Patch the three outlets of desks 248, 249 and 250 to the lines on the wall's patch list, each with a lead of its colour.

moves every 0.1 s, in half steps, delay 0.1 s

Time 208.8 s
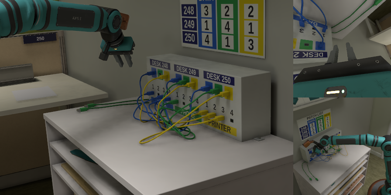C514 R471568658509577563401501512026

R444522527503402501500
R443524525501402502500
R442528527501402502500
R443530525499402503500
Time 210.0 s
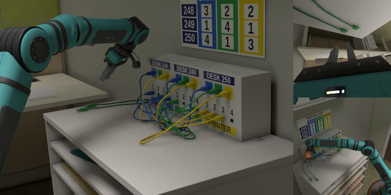C514 R448583669440579513480501402026

R458542513498404494500
R458548513498408494500
R457560511497420499500
R457566509497438503500
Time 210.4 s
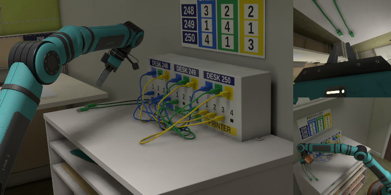C514 R442589672442580488521501402026

R463566505496460508500
R471556502496480508500
R484538497
R490518497
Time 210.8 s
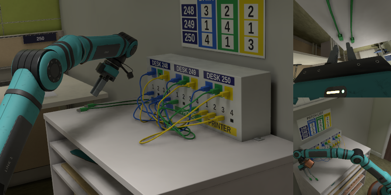C514 R437599673442578477537500407026

R497504497499500503500
hold
R499498498
hold
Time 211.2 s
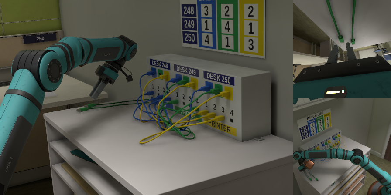C514 R437600673441577476537500407026

hold
R494512496
R492528495500498500500
R489538493
R489538493501498502500
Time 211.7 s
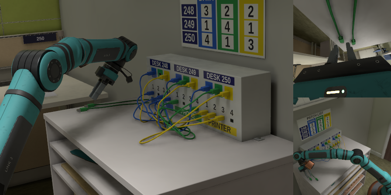C514 R436602672441577476538500407026

R492528495501498502500
R494516496
R497506497
hold
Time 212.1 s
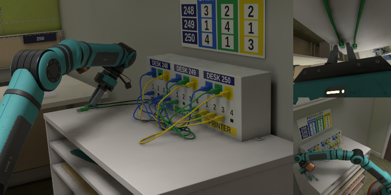C514 R435607672441577475539500408026

hold
R501498497500500500475
hold
hold
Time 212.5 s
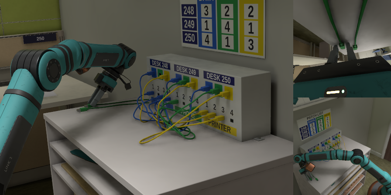C514 R435607672441577475539500408014

hold
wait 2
R504472499502500495500
R509444497503502490500
R519400493505510485500
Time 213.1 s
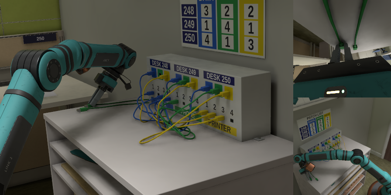C514 R435605672442578476538500408014

R527366486507522483500
R534350481505542485500
R539348478504562492500
R540360475501578504500
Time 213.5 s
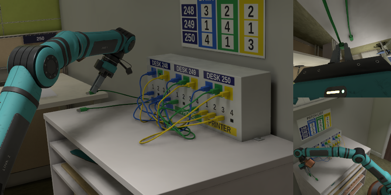C514 R439588671445582484527500404014

R542376474502586512500
R541390472502590518500
R543400472504592518500
R544406469505594513500
